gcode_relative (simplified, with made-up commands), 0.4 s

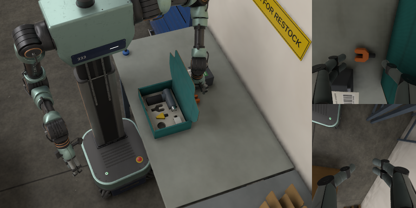R 379 -266 156, 32 -2 -95, 89 34 30, 40, tips 0 -29 145, 12 28 147, -12 28 147. L 195 451 75, 0 2 -100, -9 -100 -2, 84, tips 0 51 146, 12 -50 147, -12 -50 147. Base. Camera 1057 -182 1475, -52 24 -82, 42 91 0

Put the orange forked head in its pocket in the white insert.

T1 G91 G1 X0.4 Y0.1 Z-0.1 A0.0 B0.0 C0.0 S39.4
T2 G91 G1 X-1.7 Y-1.0 Z-0.8 A-0.8 B-0.3 C-0.1 S84.8
